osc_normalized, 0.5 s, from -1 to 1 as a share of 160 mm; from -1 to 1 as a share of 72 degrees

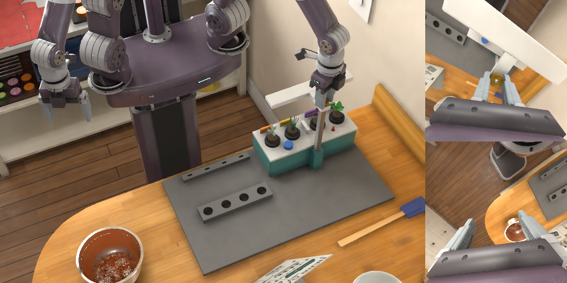R 183 -333 371, 0 0 -100, 42 91 0, 94. L 383 344 318, -1 0 -100, -37 93 0, 28. Base. Camera 1324 -328 1519, -60 21 -77, 38 92 -5

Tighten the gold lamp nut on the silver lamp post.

[0.002, -0.002, -0.001, 0.000, 0.000, 0.000, -1.00, 0.002, -0.002, -0.001, -0.010, 0.003, -0.789, 1.00, 0.000, 0.000, 0.000]
